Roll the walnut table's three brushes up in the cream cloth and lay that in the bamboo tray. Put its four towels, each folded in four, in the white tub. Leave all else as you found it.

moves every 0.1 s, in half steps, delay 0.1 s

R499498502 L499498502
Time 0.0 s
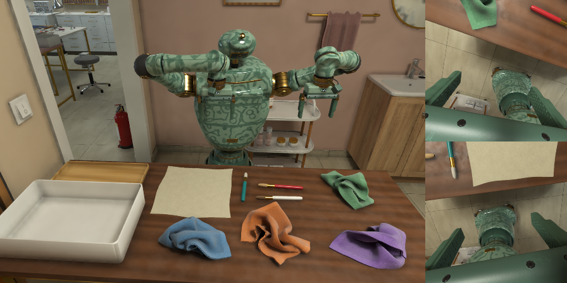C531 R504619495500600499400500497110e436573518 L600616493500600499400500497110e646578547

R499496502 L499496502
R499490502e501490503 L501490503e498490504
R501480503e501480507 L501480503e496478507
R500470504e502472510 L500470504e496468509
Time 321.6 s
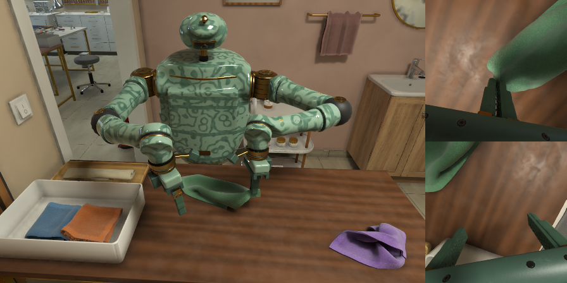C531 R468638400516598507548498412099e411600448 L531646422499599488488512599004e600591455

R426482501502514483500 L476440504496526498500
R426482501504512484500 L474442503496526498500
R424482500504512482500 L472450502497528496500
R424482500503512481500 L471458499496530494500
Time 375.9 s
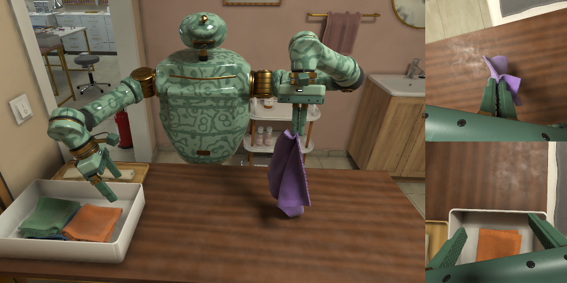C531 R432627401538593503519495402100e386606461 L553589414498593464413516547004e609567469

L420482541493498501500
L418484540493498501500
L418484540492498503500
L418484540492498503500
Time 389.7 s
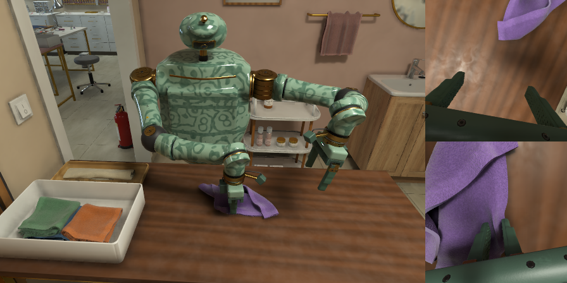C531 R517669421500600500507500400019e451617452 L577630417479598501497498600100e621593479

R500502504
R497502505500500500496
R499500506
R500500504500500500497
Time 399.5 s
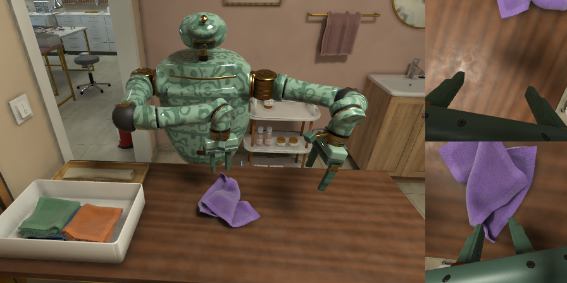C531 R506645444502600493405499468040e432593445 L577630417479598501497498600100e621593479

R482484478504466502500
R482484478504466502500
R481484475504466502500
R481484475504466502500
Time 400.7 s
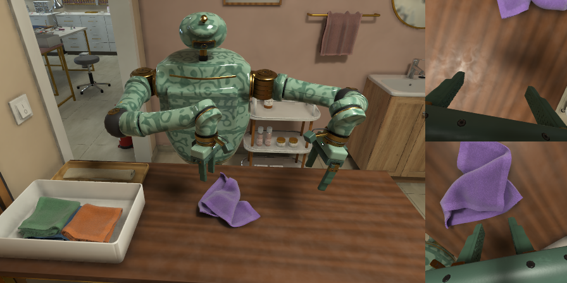C531 R495638427500600500457500410040e427600446 L577630417479598501497498600100e621593479

R487504467498464499500 L496500500500502500493
R486504469498464499500 L475508501499510497500
R485504468500464500500 L454518502497518492493
R486504466500464500500 L444522501497522492493
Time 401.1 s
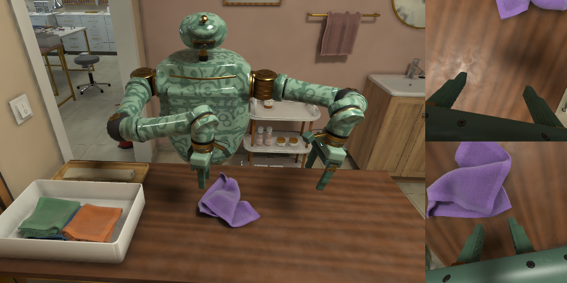C531 R493639420500600500482500402040e428604446 L574631417481598501502499600088e619594477

R487506467498464499500 L445522499497524492493
R489506468497464501500 L445524499497524492493
R487504467497466501500 L444522501495524491493
R486504466498464499500 L444522501495524491493
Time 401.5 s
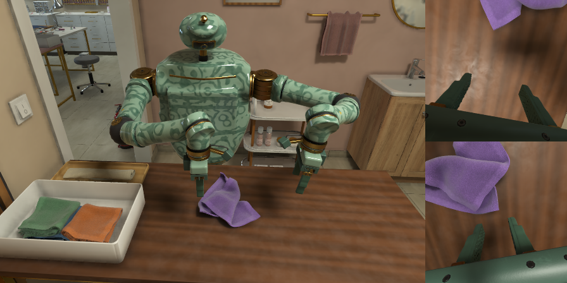C531 R490641412500600500509500400040e430607447 L562637416488599502519500598074e613597469

R486504466500464500500 L444522501497524492493
R487504467500464500500 L444522501497522492493
R489504468498464499500e509498500 L445522499495522491493
R487504467498464499500 L445522499495524491493
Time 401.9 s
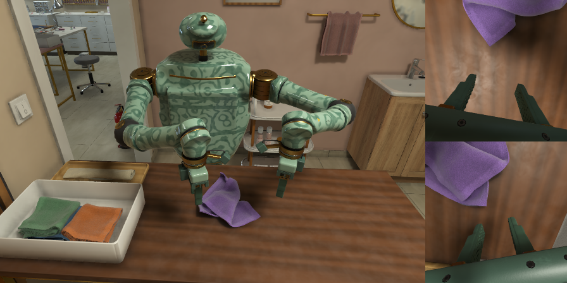C531 R487642405500600501536501407040e433608447 L550642416495600501536501593060e606599461

R486502469497466501500 L448520501497522492493
R493502483498478499500 L469512500498512495493
R498500495 L488504501498504499493
L499498502500500500493
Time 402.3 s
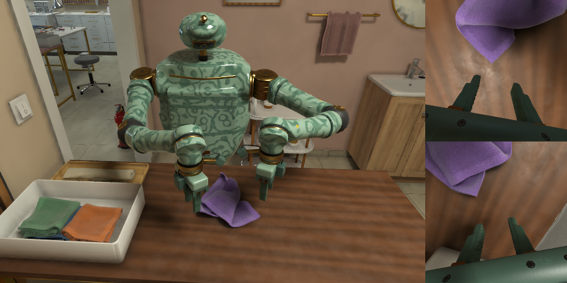C531 R485642399500600500553500415040e435609447 L541645415500600500547500588046e601601456

L499498502500500500493
L500498500500500500492
hold
hold
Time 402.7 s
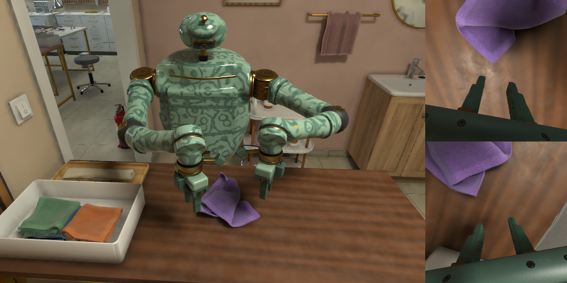C531 R485642399500600500553500415040e435609447 L541645415500600500547500588036e601601456

hold
L502498501
hold
hold
hold
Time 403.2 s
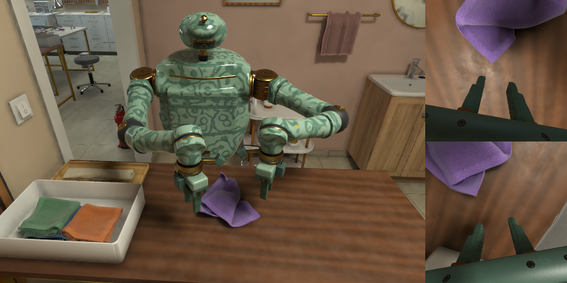C531 R485642399500600500553500415040e435609447 L542645415500600500547500588036e601601456

R505502518500512500509
R510506534500524500518
R511508541499530502500
R511508541502530501508
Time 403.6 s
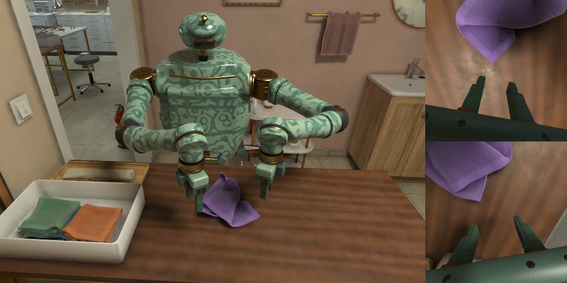C531 R487644405500600499541499409058e431609447 L541645415500600500547500588036e601601456

R511508541502530501500
R513508542502528501509
R512506544500528500500
R510506538500526500500
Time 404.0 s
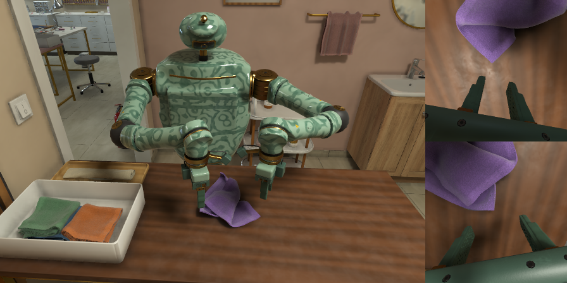C531 R489646414499600499520499402075e428609447 L542645415500600500547500588036e601601456

R505504525501518498500
hold
hold
hold
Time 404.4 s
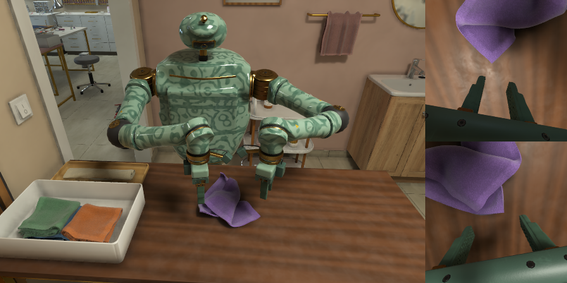C531 R490646417500600500512500401075e426609447 L542645415500600500547500588036e601601456

R497504501502514501496
R494508499500530500492e496504500
R492510498500538500500e493506501
R491512500500538500497
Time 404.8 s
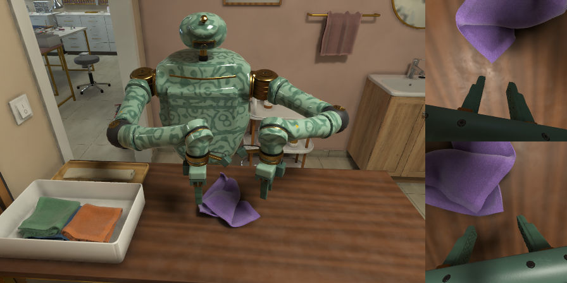C531 R489648417500600500494500400067e425609447 L541645415500600500547500588036e601601456

R491512500500538500500
R491512500500536500496
R493510501500536500500
R493510501500536500496
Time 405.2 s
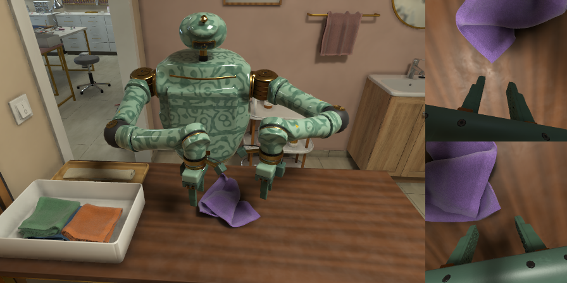C531 R487651416500600500467500406060e423609448 L541645415500600500547500588036e601601456

R491512500499538502500
R491512500500534500500
R496506500500522500500
hold
